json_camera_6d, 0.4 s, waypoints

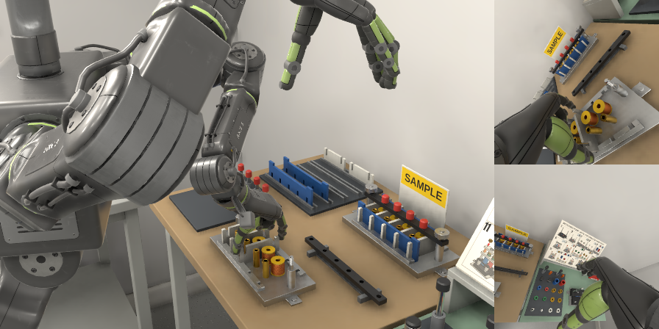R 107 -106 699, 3 90 43, 99 -7 8, 96, tips 15 -12 123, 21 106 124, 4 106 125, -13 107 122, -28 104 102. L 25 155 1153, -8 78 62, -89 23 -40, 60, tips 14 4 125, 15 -97 125, 6 -45 64, -10 -42 58, -22 -41 52. Base. Camera 1542, -3 -90 -43
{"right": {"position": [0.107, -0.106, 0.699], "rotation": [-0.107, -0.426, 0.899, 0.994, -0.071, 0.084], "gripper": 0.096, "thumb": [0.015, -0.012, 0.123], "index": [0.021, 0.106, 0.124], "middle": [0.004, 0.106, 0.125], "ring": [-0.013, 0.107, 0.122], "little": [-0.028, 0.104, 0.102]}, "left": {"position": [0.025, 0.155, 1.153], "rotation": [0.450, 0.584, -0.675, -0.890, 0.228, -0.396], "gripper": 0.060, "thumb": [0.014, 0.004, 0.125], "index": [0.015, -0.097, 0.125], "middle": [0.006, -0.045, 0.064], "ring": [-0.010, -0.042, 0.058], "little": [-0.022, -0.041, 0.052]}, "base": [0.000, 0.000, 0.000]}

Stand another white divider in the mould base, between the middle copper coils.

{"right": {"position": [0.107, -0.106, 0.699], "rotation": [-0.107, -0.426, 0.899, 0.994, -0.071, 0.084], "gripper": 0.096, "thumb": [0.015, -0.012, 0.123], "index": [0.021, 0.106, 0.124], "middle": [0.004, 0.106, 0.125], "ring": [-0.013, 0.107, 0.122], "little": [-0.028, 0.104, 0.102]}, "left": {"position": [0.025, 0.155, 1.153], "rotation": [0.450, 0.584, -0.675, -0.889, 0.229, -0.396], "gripper": 0.058, "thumb": [0.014, 0.003, 0.125], "index": [0.015, -0.097, 0.126], "middle": [0.006, -0.045, 0.064], "ring": [-0.010, -0.042, 0.058], "little": [-0.021, -0.040, 0.052]}, "base": [0.000, 0.000, 0.000]}
